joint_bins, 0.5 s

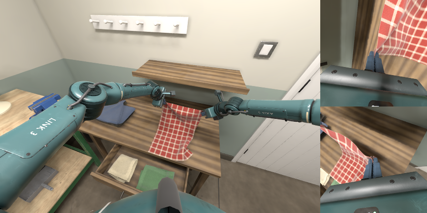R joints 91 43 -122 82 -104 22 28, 626 -225 963, 57 28 -77, 44 -90 0, 2. L joints 86 0 -121 39 104 -32 -67, 710 11 972, 53 -27 -80, -78 22 -59, 2. Torso joints 501. Base. Head 3 40. Camera 114 4 1439, 76 4 -64, 5 -100 0

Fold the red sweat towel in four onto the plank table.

133 128 131 125 139 132 117 0 132 128 131 127 125 129 129 0 128 128 128 128 128 128
